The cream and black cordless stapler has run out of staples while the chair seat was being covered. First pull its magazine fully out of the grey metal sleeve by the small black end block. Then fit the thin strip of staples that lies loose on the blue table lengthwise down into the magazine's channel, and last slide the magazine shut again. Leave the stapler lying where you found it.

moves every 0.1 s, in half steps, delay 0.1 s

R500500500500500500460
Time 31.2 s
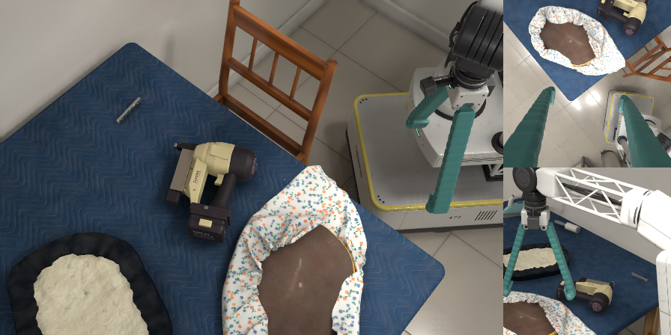C560 R602817438500600500491500600190e660729552

R491502501500498500460
R479506504500496500460
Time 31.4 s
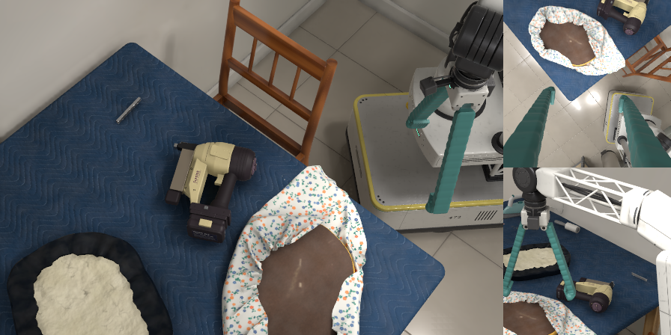C560 R602817438500600500491500600190e660729552

R455514507498490501460
R430522508498484501460
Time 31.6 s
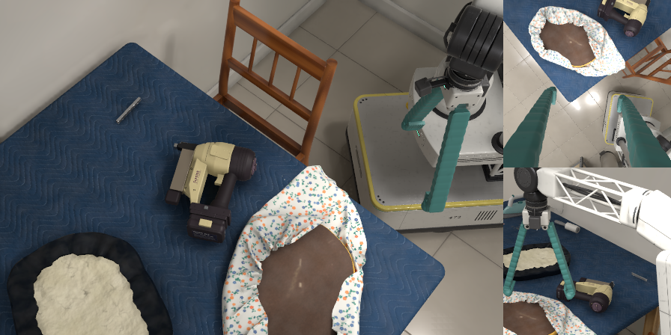C560 R599818439500600500489500599178e659730551

R411530512498480501460
R402534513498478501460
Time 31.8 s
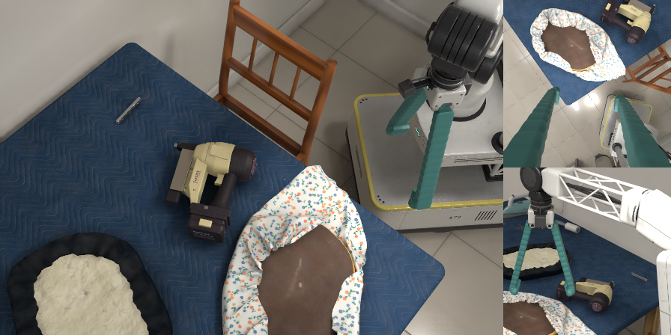C560 R590821440500600499482501598160e657730551

R398534513498478504460
R397534512498478504460
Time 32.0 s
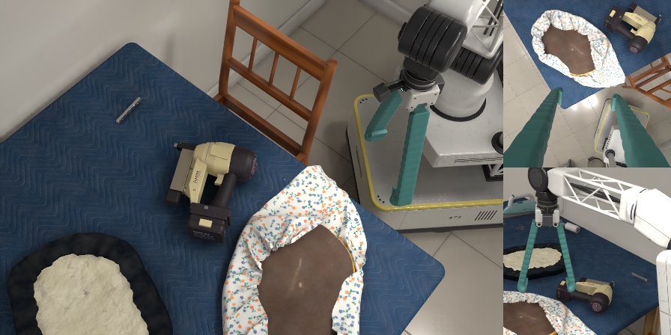C560 R579825441501600498474502596142e652731549

R400534512499478505460
R400534512499478505460
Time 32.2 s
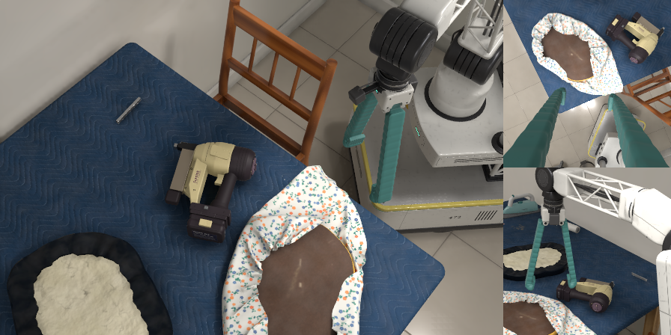C560 R568828442501600497466503594124e647732547

R401532514499478505460
R398534513499478505460
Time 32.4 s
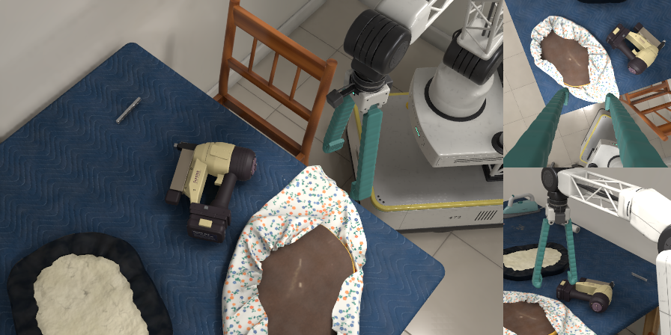C560 R558832444501600496458504591106e642734545

R400534512499478505460
R400534512499478505460
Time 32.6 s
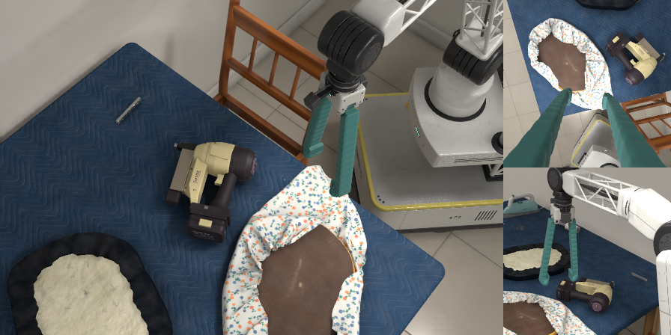C560 R546836445501600496450504587088e636736543

R400534512499478505460
R400534512499478505466
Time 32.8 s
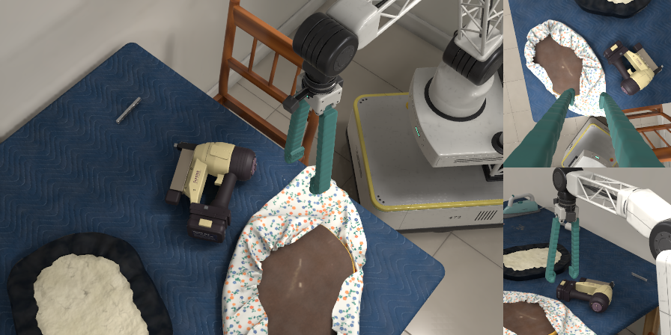C560 R536839447501600495443505582070e629739541

R398536513499478505500
R398534513499478505500
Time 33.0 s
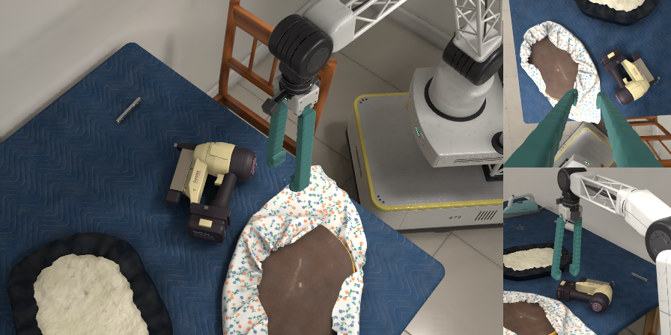C560 R525843448501600494436505577052e622742539

R400534512499476505500
R400534512499476505500
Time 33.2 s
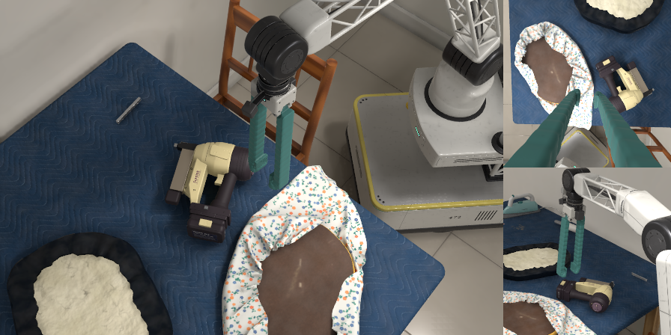C560 R514847449501600494430505571041e615745537

R400534512497478507500
R400534512497480507500
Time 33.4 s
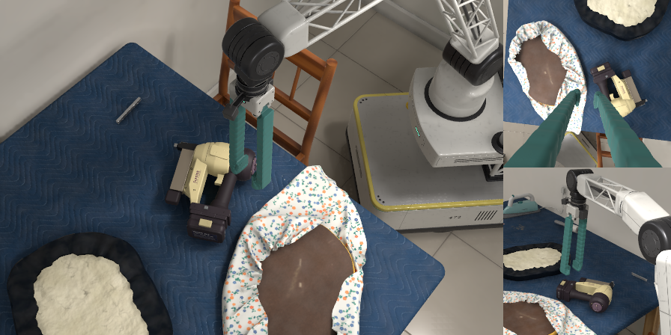C560 R503851451501600493424505564041e607750535

R400532512499478505500
R399534510499478505500
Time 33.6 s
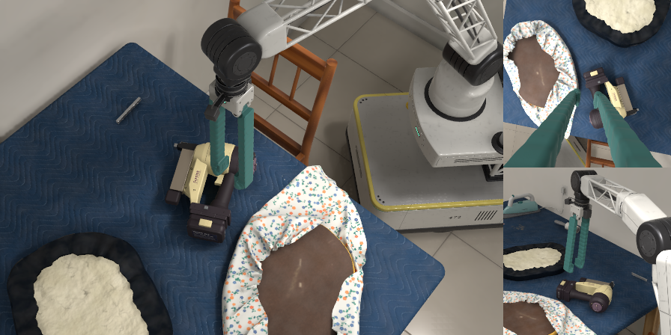C560 R492854452500600492419505558041e599754534

R398536513499478505500
R400534512497478507500
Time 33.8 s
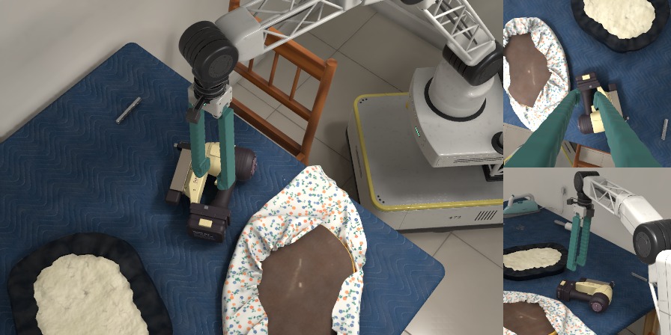C560 R481858453500600492414504551041e591760532

R401538511497478507500
R406540511499476505500
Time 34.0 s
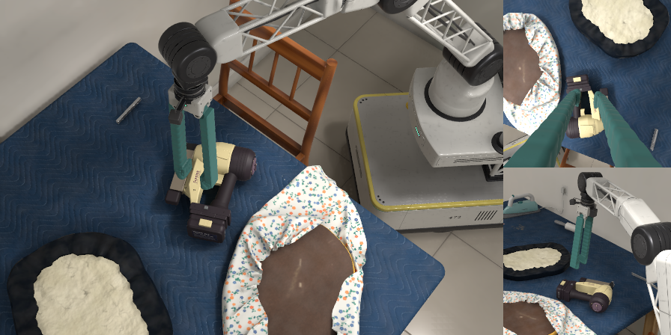C560 R470862455500600491410504543041e582766531

R423546508500476507500
R447554502499478505500
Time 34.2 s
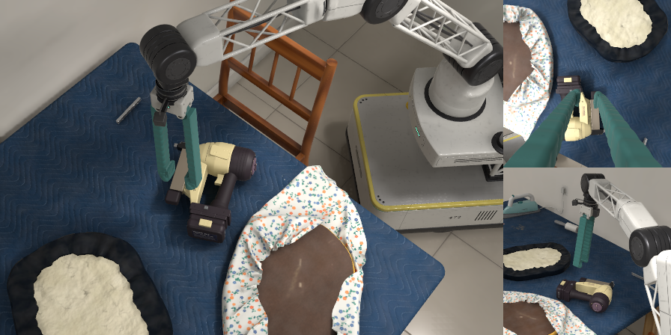C560 R460866456500600490406503534041e574773530

R474548500499480505500
R487548498500484504500
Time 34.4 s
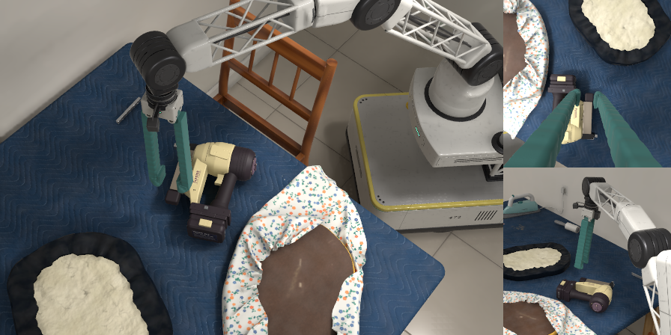C560 R455872456499599490404502527041e569778529

R498530497500490504500
R499514498
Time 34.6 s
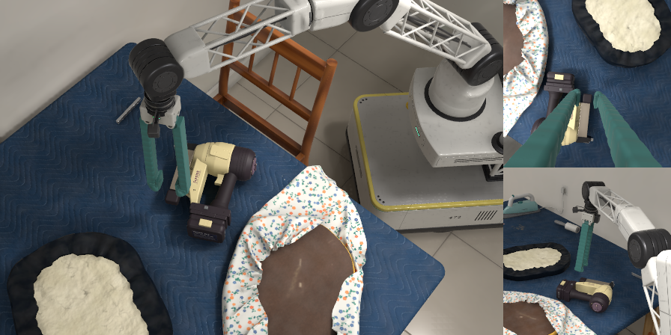C560 R455877456499599490402501521041e568779529

hold
hold
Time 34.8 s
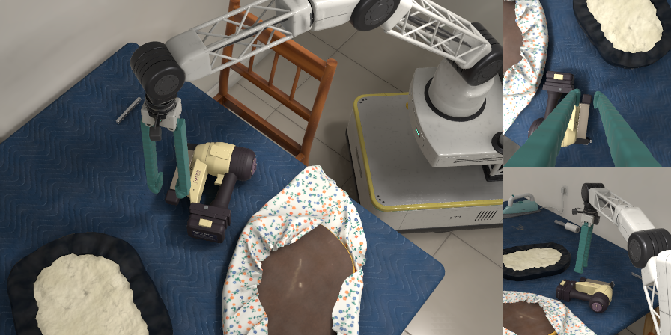C560 R454878455498599490402500520041e568778529

hold
hold
R500520496497500502500
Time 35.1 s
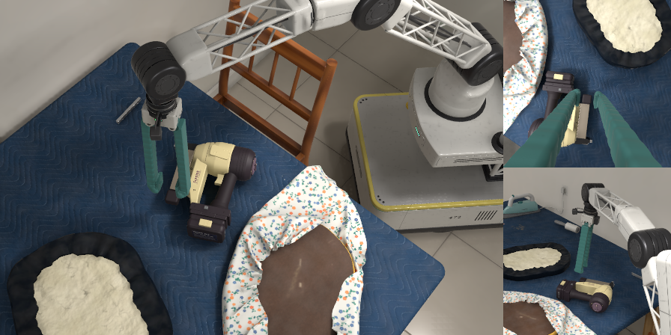C560 R454878455498599490402500521041e569778529

R496542490492500502500
R495550491492500502500
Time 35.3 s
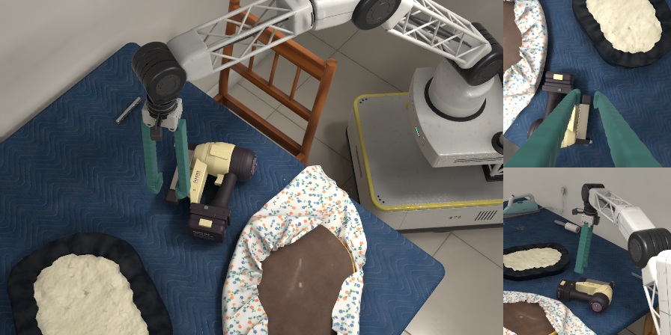C560 R454879455497599489402500521041e569777529

R495550491494500501500
R496548490
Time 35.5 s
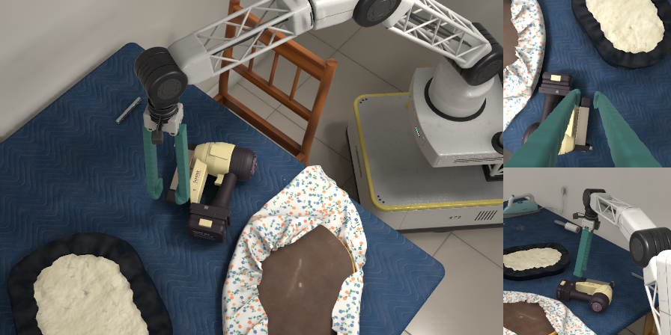C560 R454885454497599486402500521041e570776530

R498548492
R500540493
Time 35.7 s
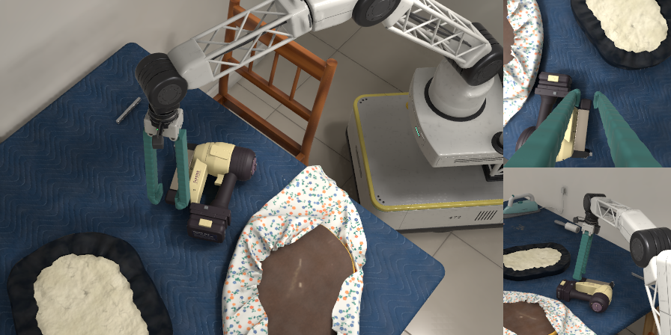C560 R453891453497599485402500520041e569777530

R500532496
R501518497
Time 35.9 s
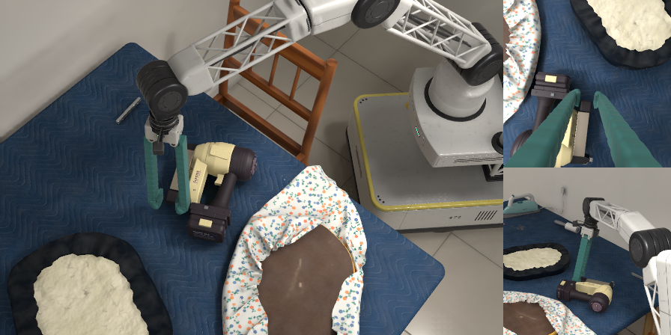C560 R453895452497599485402500520041e569778530

hold
hold
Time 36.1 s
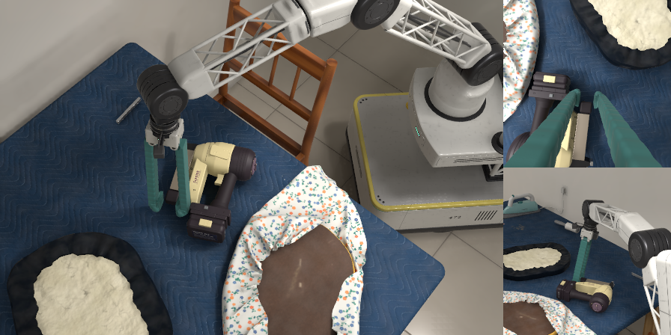C560 R453898452497599485402500520041e569778530

R500498500500500500460
hold
hold
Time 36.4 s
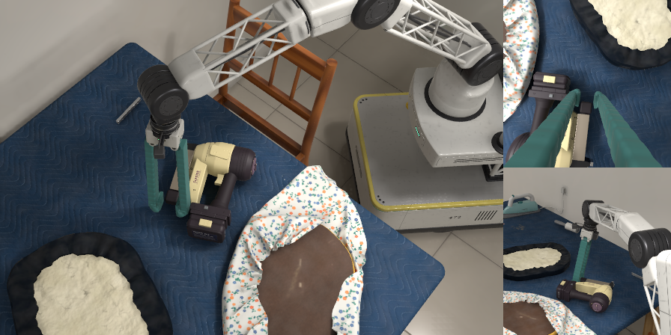C560 R453898452497599485402500521041e569778530

hold
hold
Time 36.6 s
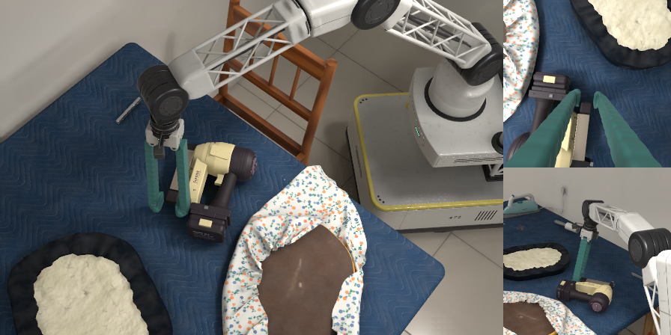C560 R453898452497599485402500520037e569778529

R501500502
hold
